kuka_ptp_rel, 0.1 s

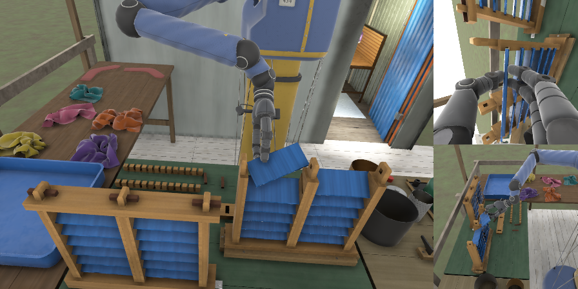R joints 73 48 -90 119 -44 -64 -49, 844 -179 1140, 82 1 -57, -57 1 -82, 2, tips 0 -13 176, 15 12 177, -15 12 177. Torso joints 927. Base. Camera 1441 -305 1613, -81 -2 -59, -5 100 4

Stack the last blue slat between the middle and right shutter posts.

PTP_REL {A1 -0.03, A2 0.12, A3 0.78, A4 1.13, A5 -2.81, A6 -0.39, A7 2.38}
GRIP(0.0)
